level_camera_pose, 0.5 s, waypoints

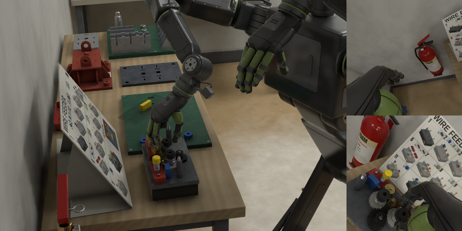R -48 798 1339, 0 100 1, -92 1 -39, 29, tips 15 25 124, 24 69 125, 6 69 125, -10 40 66, -21 39 59. L 169 488 1066, 0 100 0, 85 0 53, 96, tips 15 12 123, 21 -106 124, 4 -106 125, -13 -107 122, -28 -104 102. Base. Camera 1766, -2 47 88, 100 4 0
R488699585500600501408501461029t500500500i500500500m500500500r500500500l500500500 L542622516500600500585500553096t500500500i500500500m500500500r500500500l500500500 B500500500

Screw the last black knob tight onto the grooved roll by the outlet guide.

R488700586499600500464500407029l500500499 L542622517
